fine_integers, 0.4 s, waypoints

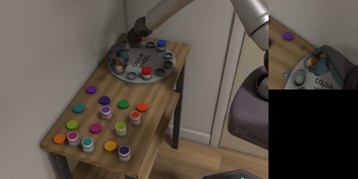R 687 -43 45, 0 0 -100, 99 17 0, 30, tips 15 25 124, 24 70 125, 6 69 125, -10 43 56, -22 42 51. Base. Camera 11 785 848, 44 -60 -66, -83 -56 -4
68666,-4288,4459,20213,24037,22,2959,1490,2491,12419,2359,6969,12490,579,6930,12493,-984,4287,5594,-2178,4205,5088,0,0,0

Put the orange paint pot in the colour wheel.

68664,-4297,4450,20216,24041,22,4494,1480,1504,12398,2369,7916,12504,580,7903,12514,-984,4187,5794,-2100,4127,5154,-4,-8,0
